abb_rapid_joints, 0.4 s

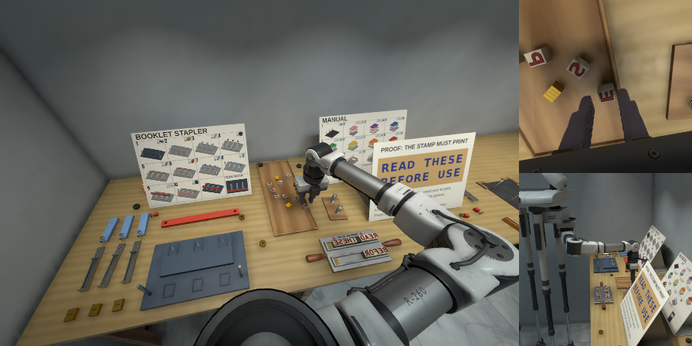R joints 69 92 -96 106 -90 84 21, 709 -138 853, 0 0 -100, 27 -96 1, 28. Torso joints 624. Base. Camera 252 7 1420, 72 6 -69, 8 -100 0
MoveAbsJ [69.2,92.0,-95.5,106.2,-89.9,84.2,21.4], vmax, fine, tool0;
g_MoveTo 27.8;
Set_torso [623.7];
Set_base [0.0,0.0,0.0];

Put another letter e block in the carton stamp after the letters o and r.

MoveAbsJ [69.1,90.7,-97.3,105.9,-91.6,82.8,21.4], vmax, fine, tool0;
Set_base [-0.1,0.0,0.0];
